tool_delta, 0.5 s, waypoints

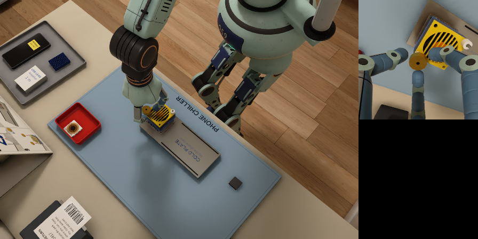R -93 774 430, 0 100 0, 70 0 -71, 32, tips 0 -24 146, 21 12 147, -21 12 146. Base. Camera 888, -1 89 46, 100 1 0

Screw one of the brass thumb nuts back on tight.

R500500500500500372501t500501500i500500500m500500500 B500500500
